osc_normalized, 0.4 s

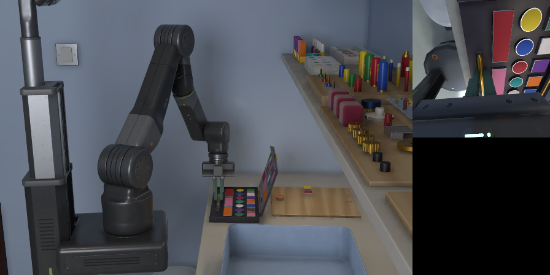R 350 316 26, -2 -16 -99, 99 -11 0, 9. Base. Camera 182 -1568 731, 7 97 -25, 100 -7 -2

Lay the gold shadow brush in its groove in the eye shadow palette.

[0.002, -0.003, -0.008, 0.000, 0.000, 0.000, 0.66, 0.000, 0.000, 0.000]
